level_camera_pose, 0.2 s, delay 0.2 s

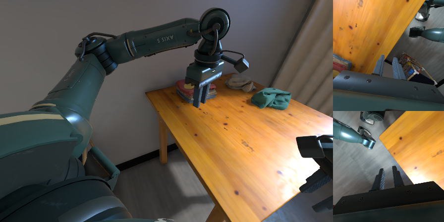R 288 296 108, 0 100 1, 0 -1 100, 22. L 106 247 366, 0 100 0, -72 0 -69, 24. Base. Head 40 38. Camera 1221, 0 62 79, 100 0 0
R572574277500600501500499600022 L526562342500600500428500431024 B500500500 E500500

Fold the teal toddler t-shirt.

L527562342500600500428500431024 B496437582
